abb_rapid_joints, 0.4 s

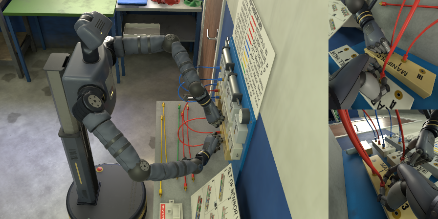R joints 52 36 -81 66 28 36 0, 668 -92 934, 76 48 -43, -5 70 71, 3, tips 18 34 106, 20 58 108, 7 45 62, -10 43 55, -22 42 50. L joints 96 8 -106 79 61 -53 -33, 666 -37 1044, 77 35 -54, -1 85 53, 3, tips 20 -34 106, 18 -58 107, 6 -45 63, -10 -44 56, -22 -42 50. Torso joints 758. Base. Camera 408 -1213 2197, -2 73 -68, 100 4 1
T_ROB_R: MoveAbsJ [51.7,35.8,-80.9,65.9,28.2,36.2,0.4], vmax, fine, tool0;
T_ROB_R: g_MoveTo 2.8;
T_ROB_R: Set_thumb [18.2,33.7,106.2];
T_ROB_R: Set_index [20.2,57.8,107.8];
T_ROB_R: Set_middle [6.7,45.2,62.5];
T_ROB_R: Set_ring [-9.7,43.4,55.4];
T_ROB_R: Set_little [-22.1,42.5,50.3];
T_ROB_L: MoveAbsJ [95.6,8.0,-106.1,78.5,60.6,-52.6,-33.1], vmax, fine, tool0;
T_ROB_L: g_MoveTo 2.6;
T_ROB_L: Set_thumb [19.5,-34.2,105.8];
T_ROB_L: Set_index [18.4,-58.3,107.3];
T_ROB_L: Set_middle [6.4,-45.3,62.8];
T_ROB_L: Set_ring [-10.3,-43.7,55.6];
T_ROB_L: Set_little [-22.0,-41.8,50.4];
Set_torso [758.4];
Set_base [0.0,0.0,0.0];

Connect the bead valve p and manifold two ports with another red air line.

T_ROB_R: MoveAbsJ [51.9,35.7,-80.9,65.8,28.2,36.1,0.4], vmax, fine, tool0;
T_ROB_R: g_MoveTo 10.2;
T_ROB_R: Set_thumb [17.9,29.3,107.0];
T_ROB_R: Set_index [20.0,61.7,107.8];
T_ROB_R: Set_middle [6.7,45.2,62.6];
T_ROB_R: Set_ring [-9.8,42.9,55.4];
T_ROB_R: Set_little [-21.8,42.5,50.4];
T_ROB_L: MoveAbsJ [95.7,8.1,-106.1,78.3,60.5,-52.5,-33.2], vmax, fine, tool0;
T_ROB_L: g_MoveTo 9.2;
T_ROB_L: Set_thumb [19.3,-29.8,106.4];
T_ROB_L: Set_index [18.2,-61.9,107.3];
T_ROB_L: Set_middle [6.5,-45.3,62.9];
T_ROB_L: Set_ring [-10.5,-43.6,54.7];
T_ROB_L: Set_little [-21.4,-41.4,50.7];
Set_base [0.3,0.0,0.0];
